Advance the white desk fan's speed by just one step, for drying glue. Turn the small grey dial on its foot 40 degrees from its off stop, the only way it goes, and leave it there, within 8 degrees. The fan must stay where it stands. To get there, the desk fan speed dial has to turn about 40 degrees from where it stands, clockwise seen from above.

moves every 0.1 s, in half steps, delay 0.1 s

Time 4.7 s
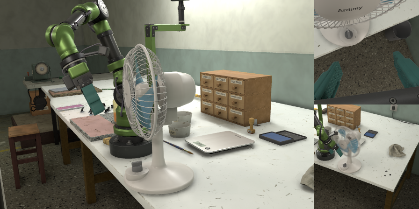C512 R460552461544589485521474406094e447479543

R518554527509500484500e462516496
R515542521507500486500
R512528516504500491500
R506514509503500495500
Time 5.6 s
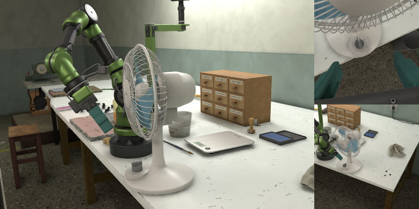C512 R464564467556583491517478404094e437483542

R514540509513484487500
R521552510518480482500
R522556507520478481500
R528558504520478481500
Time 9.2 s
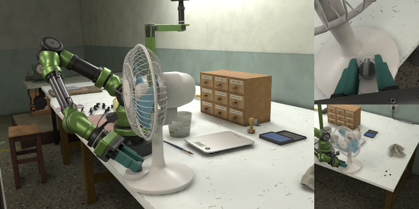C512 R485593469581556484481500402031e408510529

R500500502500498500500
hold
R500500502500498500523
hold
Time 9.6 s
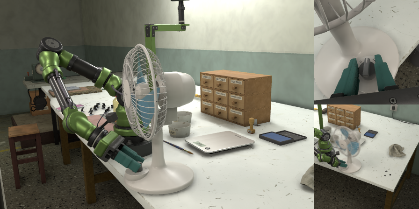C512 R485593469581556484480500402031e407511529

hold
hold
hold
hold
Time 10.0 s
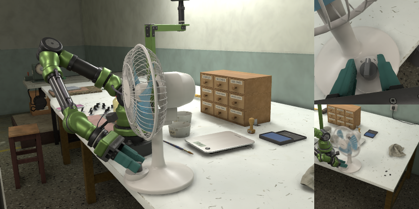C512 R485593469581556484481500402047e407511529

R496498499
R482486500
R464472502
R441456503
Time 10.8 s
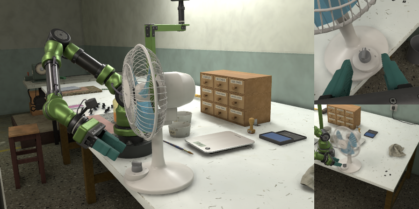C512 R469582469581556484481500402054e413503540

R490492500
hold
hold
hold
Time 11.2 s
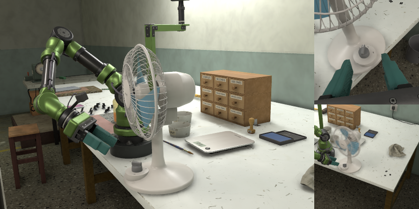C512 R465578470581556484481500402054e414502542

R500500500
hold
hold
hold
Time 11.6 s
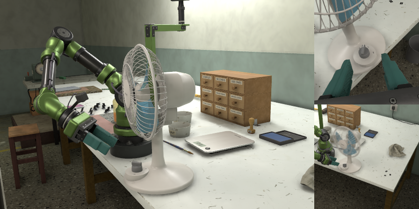C512 R465578470581556484481500402054e414502542

hold
hold
hold
hold
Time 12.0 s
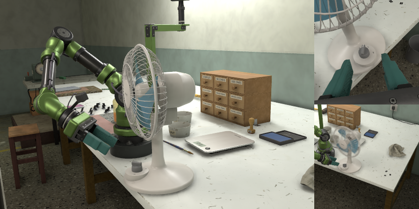C512 R465578470581556484481500402054e414502542

hold
hold
hold
hold
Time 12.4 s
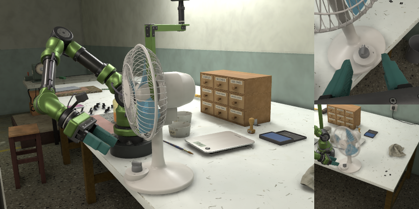C512 R465578470581556484481500402054e414502542

hold
hold
hold
hold
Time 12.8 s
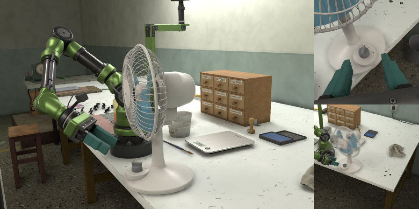C512 R465578470581556484481500402054e414502542

done
